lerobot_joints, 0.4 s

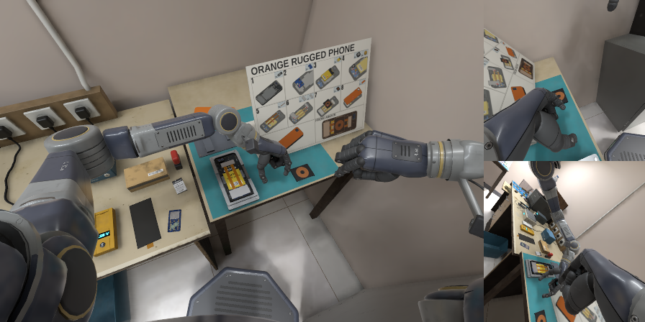R joints 92 69 -80 120 124 -67 -64, 350 -172 222, 23 40 -89, 11 90 43, 0, tips 21 44 80, 17 48 124, 6 43 74, -10 40 66, -22 39 60. L joints 27 67 -93 82 98 -50 -9, 430 -59 50, -38 -20 -90, -47 88 0, 35, tips 15 -13 125, 15 -81 126, 6 -44 75, -10 -40 66, -21 -39 59. Torso joints 553. Base. Head 6 56. Camera 104 6 602, 55 6 -83, 11 -99 0
{"right_j1.pos": 92.2, "right_j2.pos": 69.0, "right_j3.pos": -80.4, "right_j4.pos": 119.5, "right_j5.pos": 124.2, "right_j6.pos": -66.7, "right_j7.pos": -63.5, "right_grip.pos": 0, "right_thumb_x.pos": 21.2, "right_thumb_y.pos": 44.1, "right_thumb_z.pos": 80.3, "right_index_x.pos": 17.4, "right_index_y.pos": 47.5, "right_index_z.pos": 124.1, "right_middle_x.pos": 5.8, "right_middle_y.pos": 43.4, "right_middle_z.pos": 74.1, "right_ring_x.pos": -10.2, "right_ring_y.pos": 40.3, "right_ring_z.pos": 66.0, "right_little_x.pos": -22.3, "right_little_y.pos": 38.7, "right_little_z.pos": 59.9, "left_j1.pos": 26.6, "left_j2.pos": 66.9, "left_j3.pos": -93.4, "left_j4.pos": 81.9, "left_j5.pos": 98.2, "left_j6.pos": -49.5, "left_j7.pos": -9.3, "left_grip.pos": 36, "left_thumb_x.pos": 15.0, "left_thumb_y.pos": -12.5, "left_thumb_z.pos": 124.5, "left_index_x.pos": 15.3, "left_index_y.pos": -81.2, "left_index_z.pos": 125.5, "left_middle_x.pos": 6.1, "left_middle_y.pos": -43.9, "left_middle_z.pos": 74.6, "left_ring_x.pos": -10.1, "left_ring_y.pos": -40.5, "left_ring_z.pos": 66.0, "left_little_x.pos": -21.1, "left_little_y.pos": -39.4, "left_little_z.pos": 59.4, "t1.pos": 553.3, "forward.pos": 0.0, "left.pos": 0.0, "turn_left.pos": 0.0, "pan.pos": 6.1, "tilt.pos": 56.1}

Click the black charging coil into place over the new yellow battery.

{"right_j1.pos": 92.2, "right_j2.pos": 69.0, "right_j3.pos": -80.4, "right_j4.pos": 119.6, "right_j5.pos": 124.2, "right_j6.pos": -66.7, "right_j7.pos": -63.5, "right_grip.pos": 0, "right_thumb_x.pos": 21.2, "right_thumb_y.pos": 43.9, "right_thumb_z.pos": 80.7, "right_index_x.pos": 17.4, "right_index_y.pos": 47.6, "right_index_z.pos": 124.1, "right_middle_x.pos": 5.8, "right_middle_y.pos": 42.9, "right_middle_z.pos": 74.6, "right_ring_x.pos": -10.2, "right_ring_y.pos": 40.3, "right_ring_z.pos": 66.0, "right_little_x.pos": -22.3, "right_little_y.pos": 38.7, "right_little_z.pos": 59.8, "left_j1.pos": 8.8, "left_j2.pos": 67.9, "left_j3.pos": -87.8, "left_j4.pos": 63.6, "left_j5.pos": 101.6, "left_j6.pos": -48.6, "left_j7.pos": -12.4, "left_grip.pos": 37, "left_thumb_x.pos": 15.1, "left_thumb_y.pos": -12.3, "left_thumb_z.pos": 124.5, "left_index_x.pos": 15.3, "left_index_y.pos": -81.4, "left_index_z.pos": 125.6, "left_middle_x.pos": 6.0, "left_middle_y.pos": -44.1, "left_middle_z.pos": 74.2, "left_ring_x.pos": -10.2, "left_ring_y.pos": -41.1, "left_ring_z.pos": 65.3, "left_little_x.pos": -21.5, "left_little_y.pos": -39.5, "left_little_z.pos": 58.6, "t1.pos": 553.3, "forward.pos": -0.1, "left.pos": 0.0, "turn_left.pos": 0.0, "pan.pos": 5.9, "tilt.pos": 56.0}
